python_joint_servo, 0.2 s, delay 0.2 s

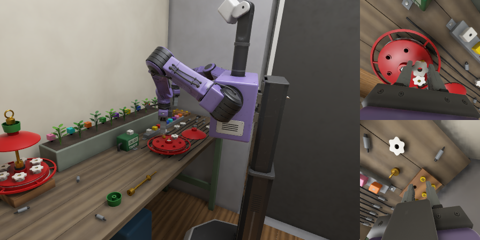R joints 104 56 41 42 -31 -86 -33, 536 -623 882, -1 1 -100, 58 -82 -1, 31. L joints 121 1 54 99 -41 -64 -69, 410 -44 899, 0 1 -100, 26 -96 -1, 39. Torso joints 741. Base. Camera -5 1071 1381, 26 -91 -33, -95 -30 5
right.servo_j([1.814, 0.983, 0.723, 0.741, -0.540, -1.509, -0.570])
right.gripper.move(0.031)
left.servo_j([2.107, 0.013, 0.936, 1.736, -0.720, -1.119, -1.210])
left.gripper.move(0.039)
torso.move(0.741)
base.move(0.000, 0.000, 0.000)

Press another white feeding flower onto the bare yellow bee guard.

right.servo_j([1.738, 0.944, 0.749, 0.631, -0.493, -1.511, -0.624])
left.servo_j([2.087, -0.010, 0.950, 1.713, -0.727, -1.122, -1.185])
left.gripper.move(0.000)
torso.move(0.742)
